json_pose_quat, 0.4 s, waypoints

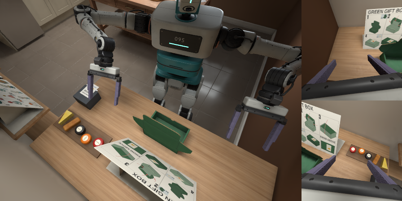R 503 -269 230, 63 4 -78, 7 -100 1, 128. L 484 385 246, 64 0 -76, 0 -100 0, 128. Base. Camera 791 116 850, -49 -22 -84, -36 93 -3
{"right": {"position": [0.503, -0.269, 0.230], "rotation": [0.009, -0.942, -0.037, -0.333], "gripper": 0.128}, "left": {"position": [0.484, 0.385, 0.246], "rotation": [0.001, 0.939, -0.002, 0.343], "gripper": 0.128}, "base": [0.000, 0.000, 0.000]}

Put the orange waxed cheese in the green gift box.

{"right": {"position": [0.615, -0.320, 0.143], "rotation": [0.061, -0.931, -0.231, -0.277], "gripper": 0.076}, "left": {"position": [0.484, 0.385, 0.245]}}
